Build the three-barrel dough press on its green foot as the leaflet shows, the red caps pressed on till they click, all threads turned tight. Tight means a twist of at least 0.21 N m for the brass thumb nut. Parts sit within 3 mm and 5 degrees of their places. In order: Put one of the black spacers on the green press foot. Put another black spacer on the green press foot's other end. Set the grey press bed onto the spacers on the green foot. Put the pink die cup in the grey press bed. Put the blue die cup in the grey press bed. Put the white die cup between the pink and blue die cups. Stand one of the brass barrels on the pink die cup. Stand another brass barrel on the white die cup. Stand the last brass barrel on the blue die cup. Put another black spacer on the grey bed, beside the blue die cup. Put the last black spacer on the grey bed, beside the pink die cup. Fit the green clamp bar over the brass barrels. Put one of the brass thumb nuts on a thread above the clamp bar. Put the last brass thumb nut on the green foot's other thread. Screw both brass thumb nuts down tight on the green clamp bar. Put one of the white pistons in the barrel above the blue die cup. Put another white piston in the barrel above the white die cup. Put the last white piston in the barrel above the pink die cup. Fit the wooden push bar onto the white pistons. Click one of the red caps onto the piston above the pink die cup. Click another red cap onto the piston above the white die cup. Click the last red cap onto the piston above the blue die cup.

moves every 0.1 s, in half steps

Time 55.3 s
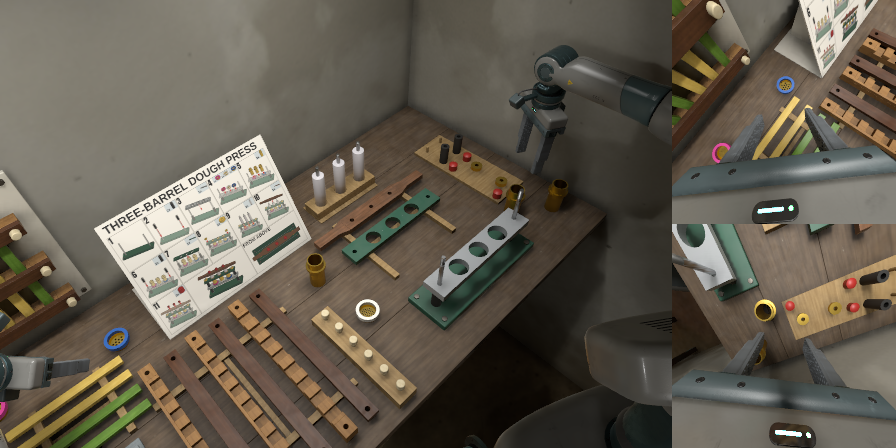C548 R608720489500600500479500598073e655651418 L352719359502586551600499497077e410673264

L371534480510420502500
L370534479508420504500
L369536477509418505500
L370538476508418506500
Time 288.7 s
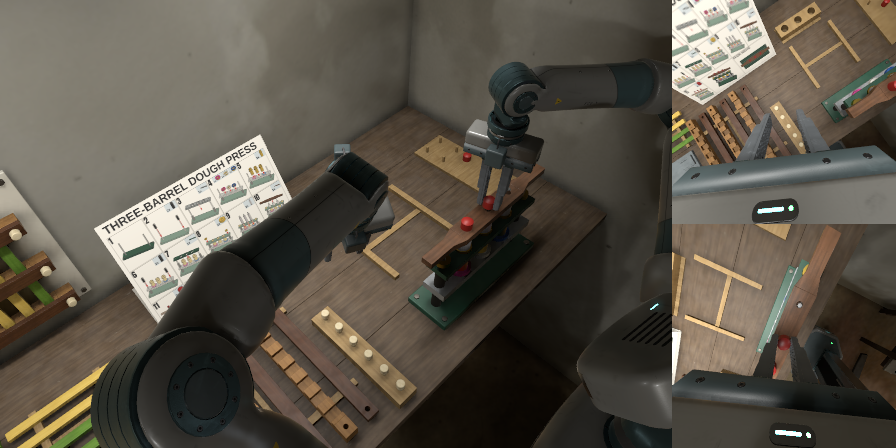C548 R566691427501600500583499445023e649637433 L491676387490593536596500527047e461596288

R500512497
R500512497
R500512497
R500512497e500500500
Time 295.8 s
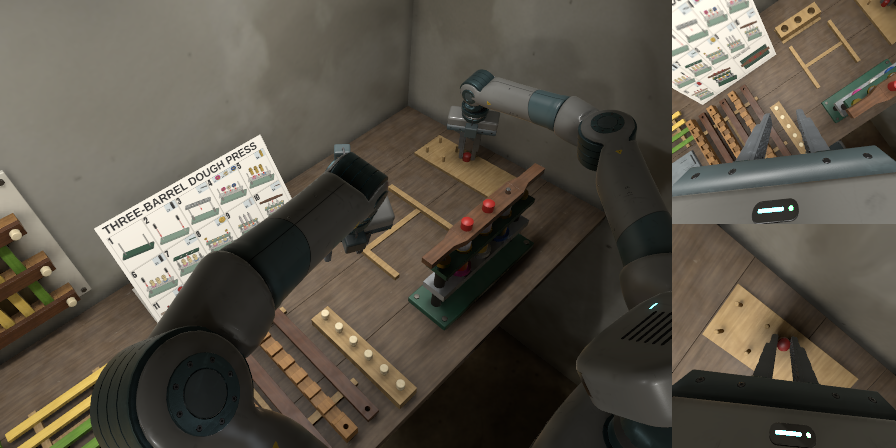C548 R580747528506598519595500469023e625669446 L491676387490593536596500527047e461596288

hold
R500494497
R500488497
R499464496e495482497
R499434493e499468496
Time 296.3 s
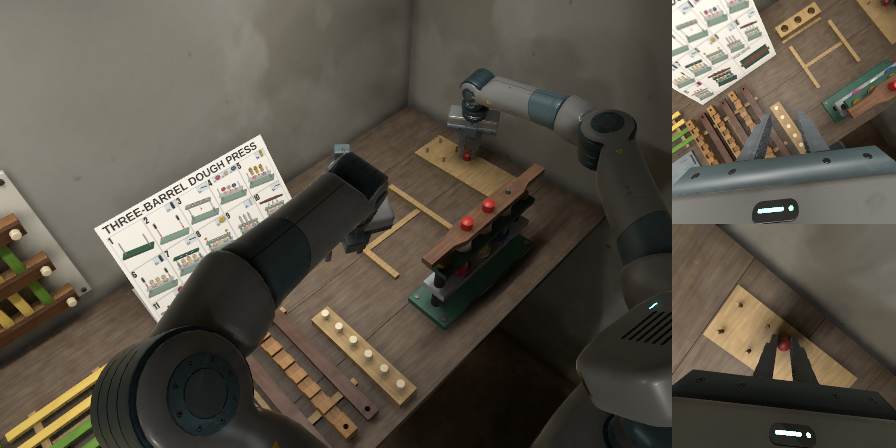C548 R580746528506598519595500469023e625668446 L491676387490593536596500527047e461596288

R499396483501498502500e510448494
R501368470
R500354450500496500500
R502352431499494498500
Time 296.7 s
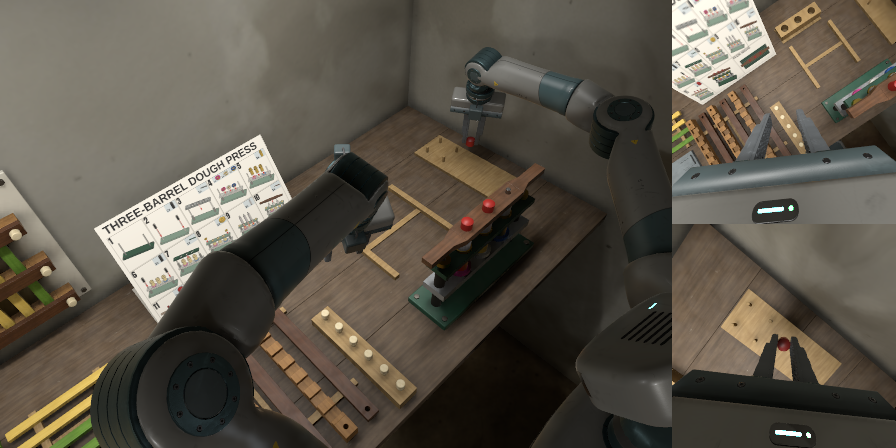C548 R580728524505598520595501470023e630659444 L491676387490593536596500527047e461596288

R500362406499492498500
R498374389499490498500
R497390369499490498500
R498404355499488498500
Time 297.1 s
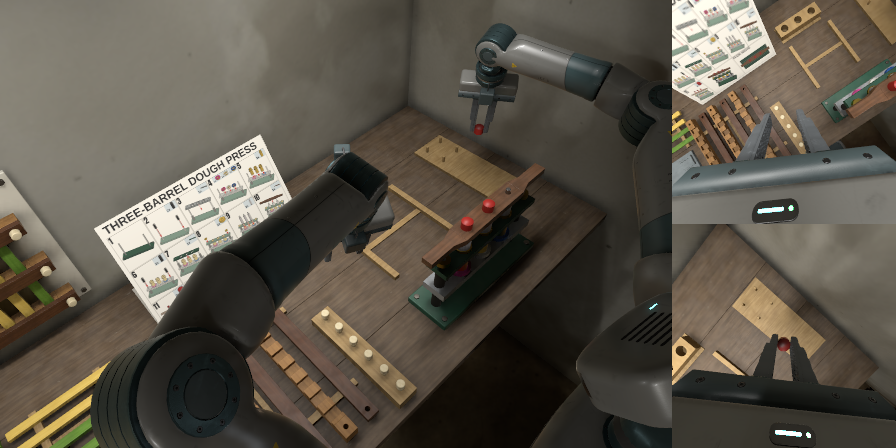C548 R580707509505598520597500474023e641650440 L491676387490593536596500527047e461597288

R498420345497488500500e571468469
R497434338497486500500
R499444334497486500500
R498452329497486500500
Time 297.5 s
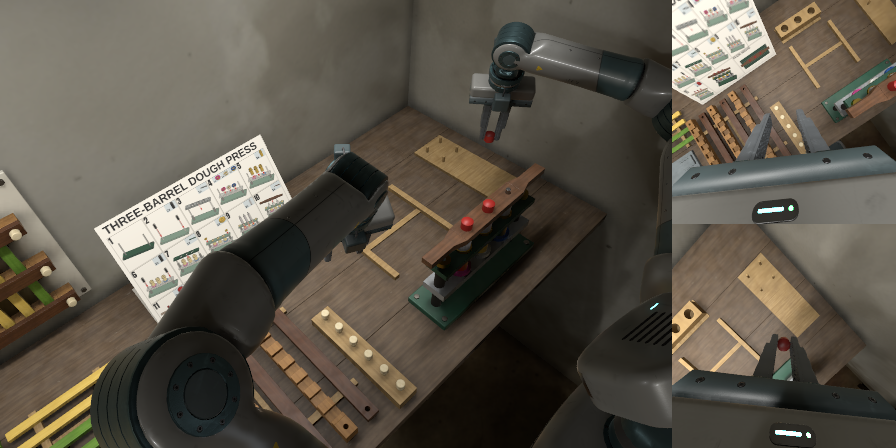C548 R580695484503598521598501481023e653646435 L491675387490593536596500527047e461596288

R498456329497486500500
R497460328497486500500
R498466332497486500500e523482484
R498474342497486500500e516478484
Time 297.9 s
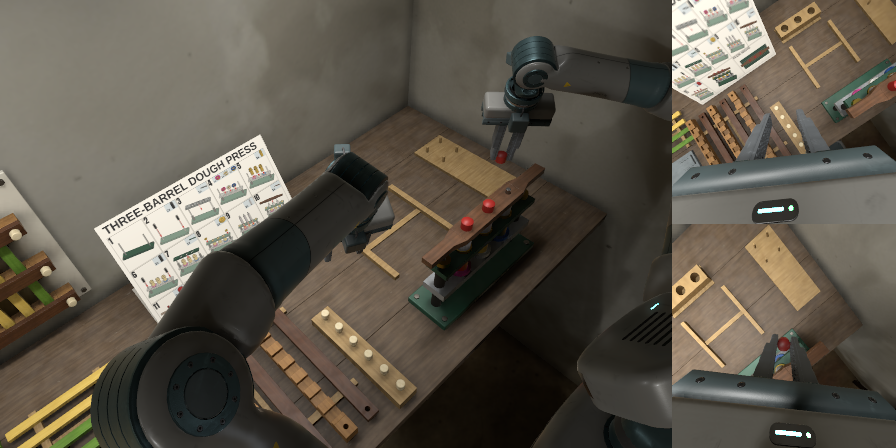C548 R579689458501598521599501489023e660644431 L491676387490593536596500527047e461596288

R499488368
R500500398496492498500
R499506436
hold
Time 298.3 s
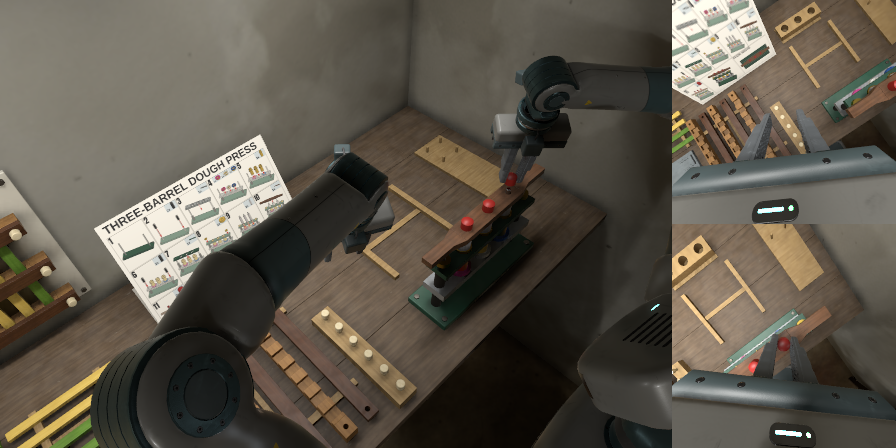C548 R580688440501598521600500494023e661642430 L491675387490593536596500527047e461596288

hold
hold
hold
hold
R499502498
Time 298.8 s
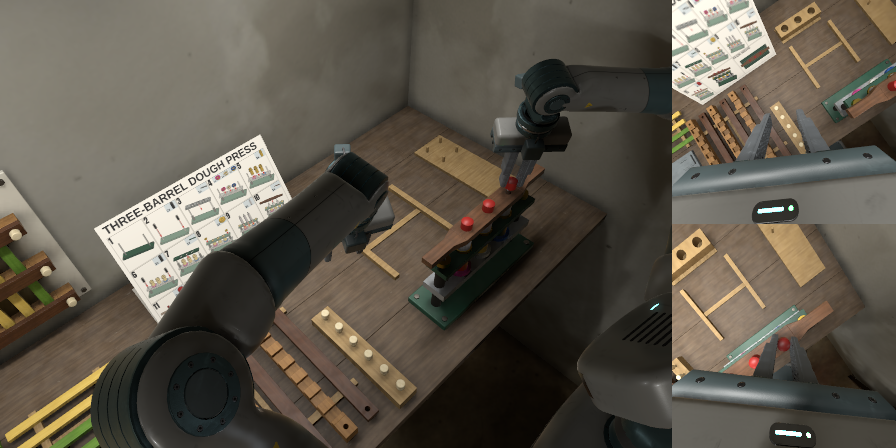C548 R579688439501598520600500495023e661641430 L491676387490593536596500527047e461596288

R499508498
R499512498
R499512498
R499512496
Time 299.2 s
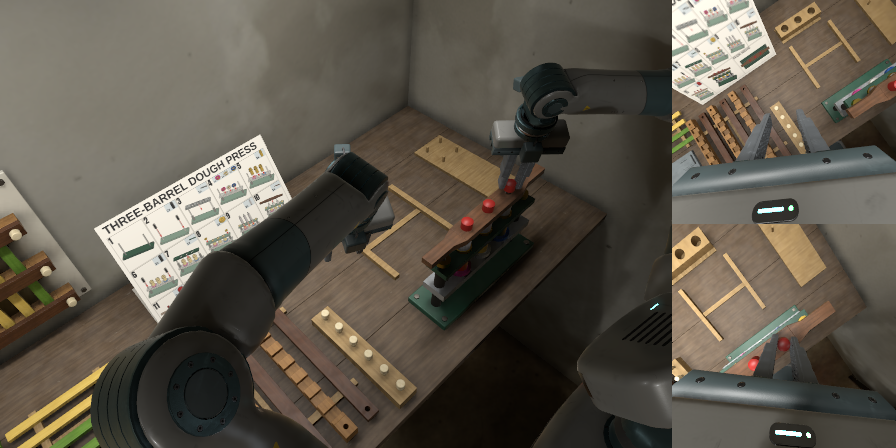C548 R579690439501598520600500495023e661642430 L491676387490593536596500527047e461596288

R499512496
R499514496
R500514497
R500512497
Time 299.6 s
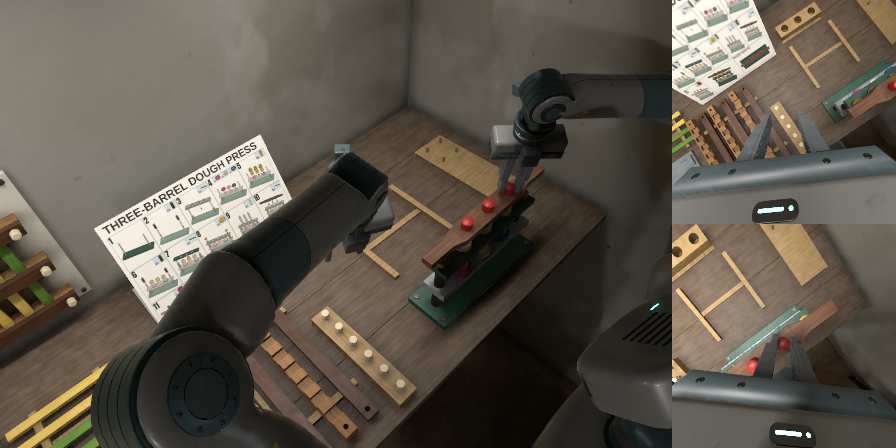C548 R579693439501598520600500495023e661643430 L491676387490593536596500527047e461596288

R500512497
R500516497
R500520497500500500500
R502526499
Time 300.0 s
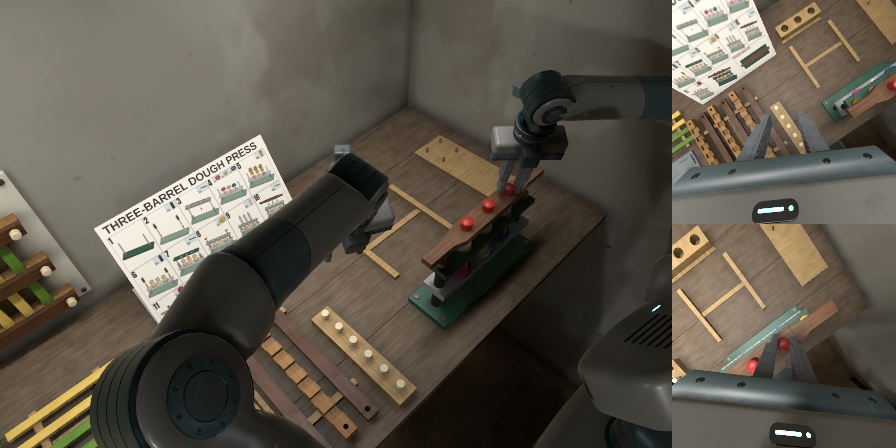C548 R579693439501598521600500495023e661644431 L491675387490593536596500527047e461596288

R502530499
R500500500500500500500
hold
hold
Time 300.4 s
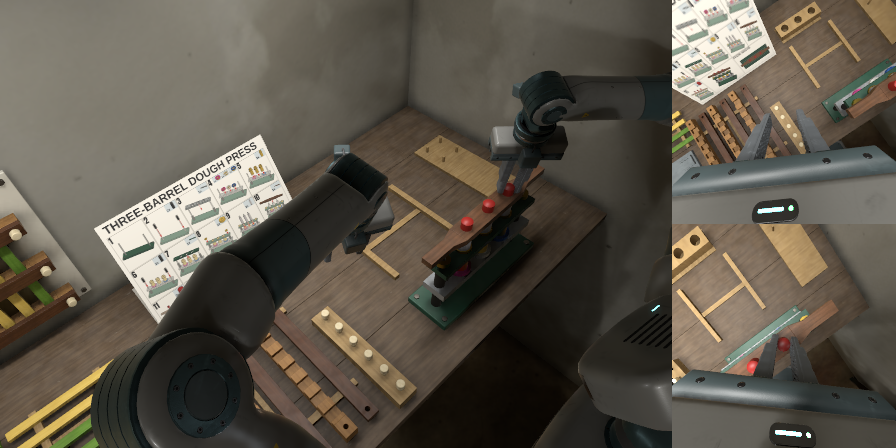C548 R579693439501598521600500495023e661644431 L491676387490593536596500527047e461597288

hold
R502500496500500500500
hold
hold
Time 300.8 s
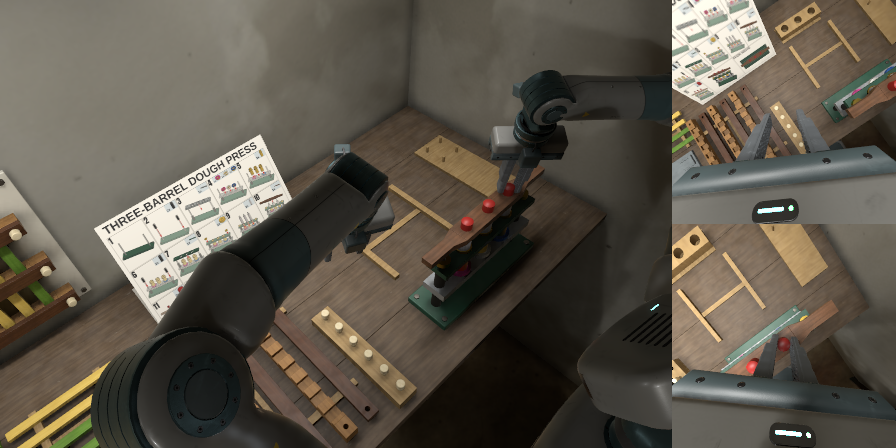C548 R579693439501598521600501495023e662644431 L491675387490593536596500527047e461596288

R500498497
hold
R500496497
R503496497
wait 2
R500496497
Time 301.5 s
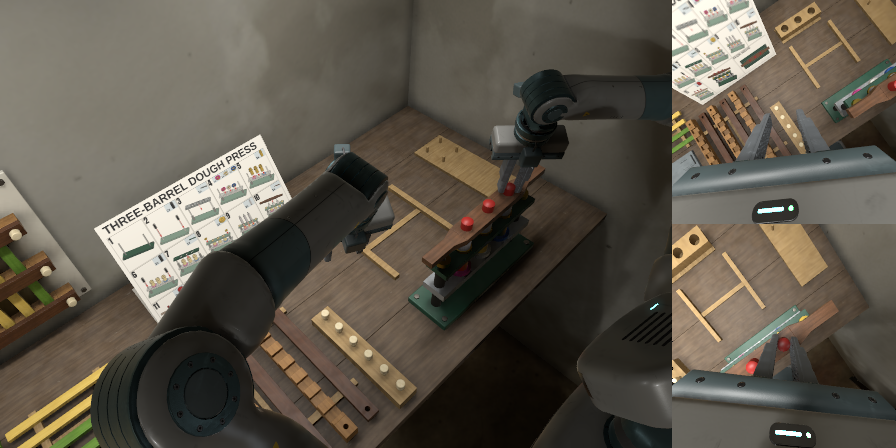C548 R579693439501598520600501495023e662644430 L491676387490593536596500527047e461596288

hold
hold
R500498497500500500538
hold
hold
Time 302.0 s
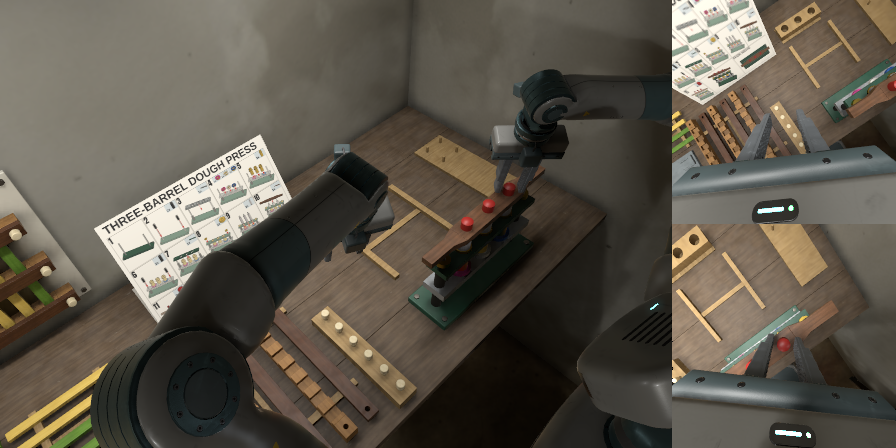C548 R579693440501598520600501495052e662644430 L491675387490593536596500527047e461596288

R500494497
R500474497
R500452497
R514436501
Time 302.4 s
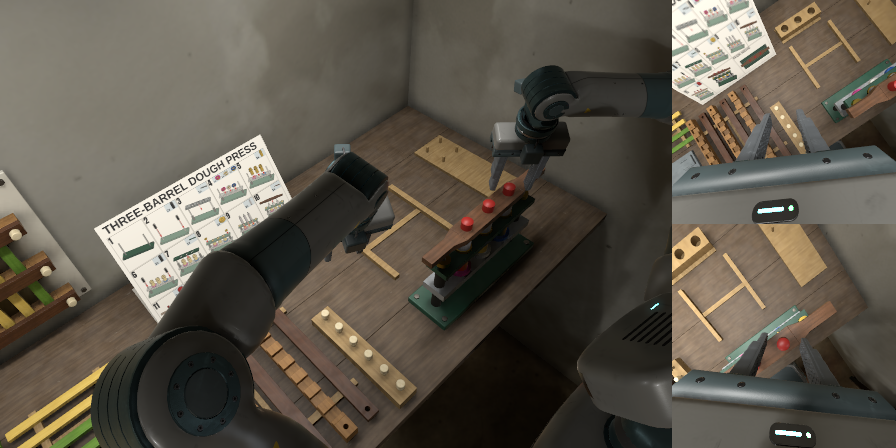C548 R580690440500598520600501495061e662643430 L491676387490593536596500527047e461596288

R532432507
R561428517
R583424524e548506476
R589430525
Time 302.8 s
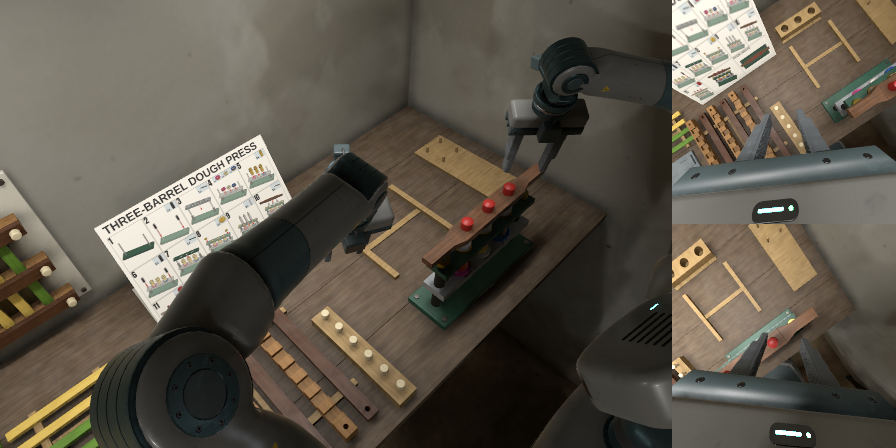C548 R587679442500598520600501495061e666643428 L491676387490593536596500527047e461596288

R579442523
R553462513
R526480507500500497500
hold
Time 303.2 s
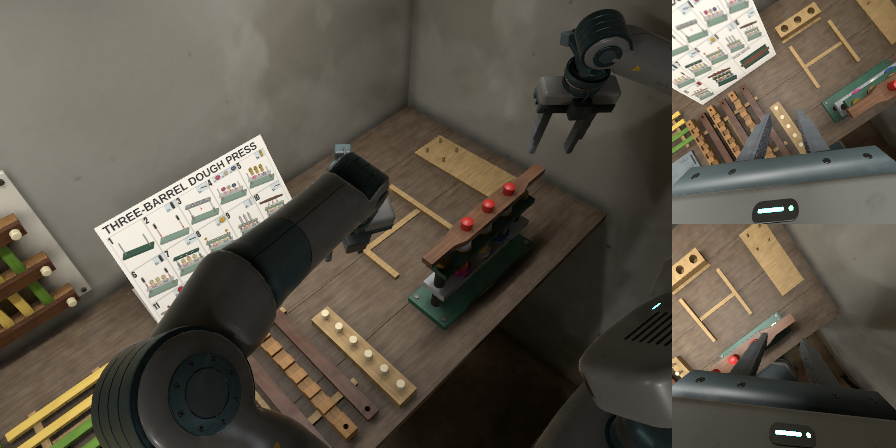C548 R597672445500598520600501495061e672645425 L491675387490593536596500527047e461596288

hold
hold
hold
hold
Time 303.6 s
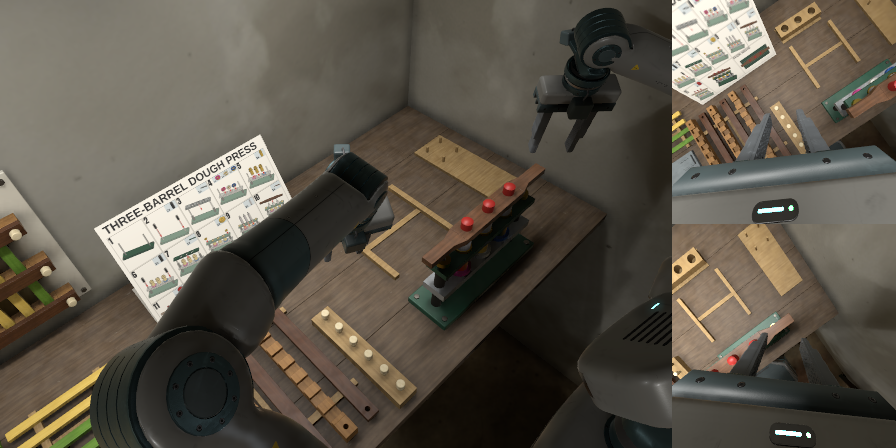C548 R597672446501598520600500495061e672644425 L491676387490593536596500527047e461596288

hold
hold
hold
hold
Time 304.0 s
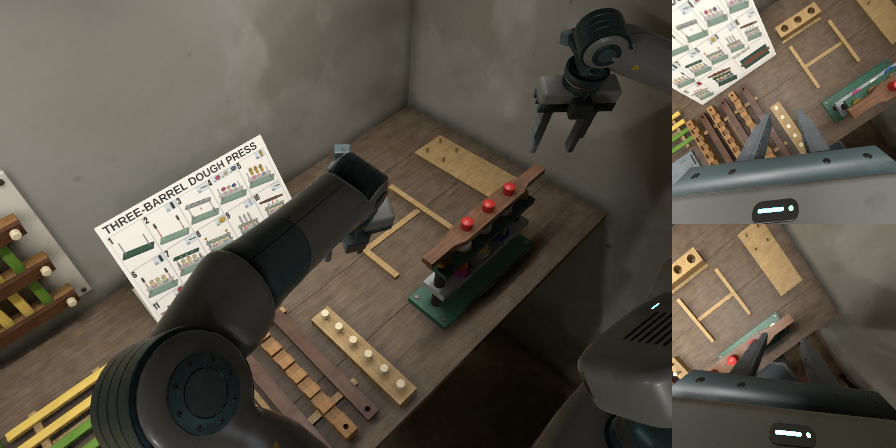C548 R597672446501598520600500495061e672644425 L491676387490593536596500527047e461596288

hold
hold
hold
hold
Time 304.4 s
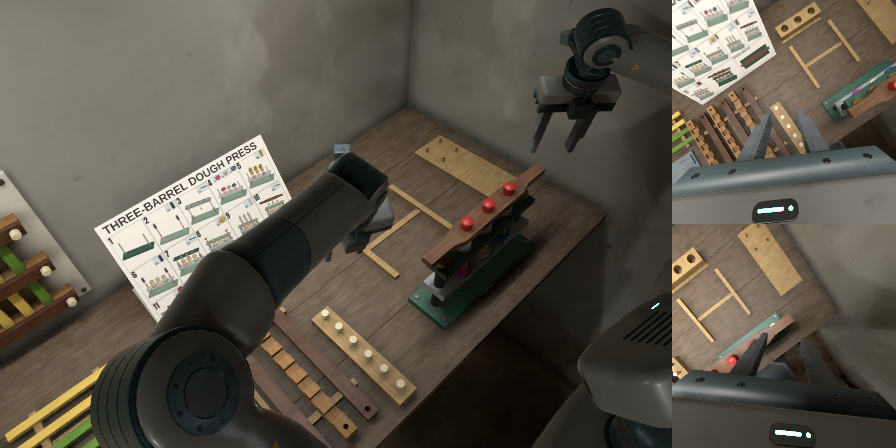C548 R597672446501598520600500495061e672644425 L491676387490593536596500527047e461596288

done
